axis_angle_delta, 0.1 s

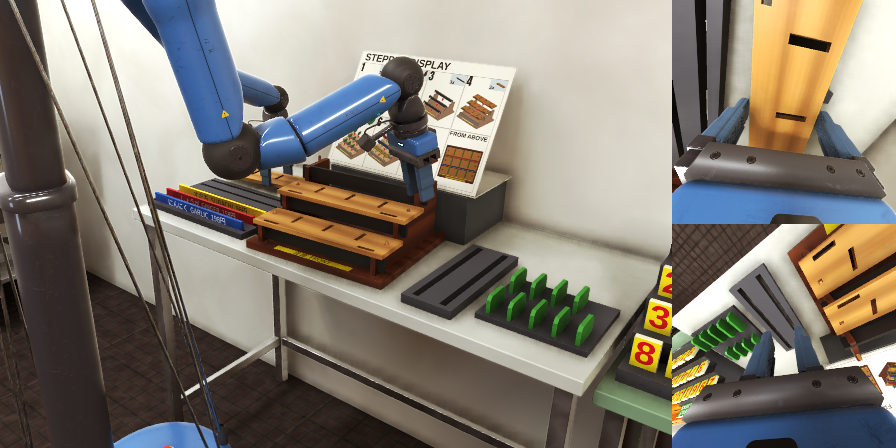R 514 -282 213, 24 -1 -97, 2 100 0, 30. L 558 412 33, 0 0 -100, 89 45 0, 94. Base. Camera -240 -1192 636, 49 78 -39, 85 -53 0

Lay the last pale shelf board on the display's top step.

right position: 0.0 0.0 0.0
left position: 0.0 0.0 0.0; gripper: 5.4
base: 0.0 0.0 0.0
